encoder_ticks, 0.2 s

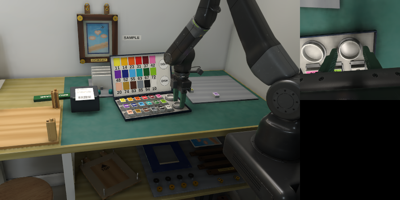R joints -28 52 92 0 37 112, 514 168 830, 0 0 -100, -99 -11 0, 55. Torso joints 487. Base. Camera -512 598 1382, 86 -25 -45, -25 -97 5
1729,2635,3096,2045,2464,3318,55,487,0,0,2048

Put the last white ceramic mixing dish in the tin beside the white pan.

1728,2595,3098,2046,2501,3319,55,487,0,0,2048
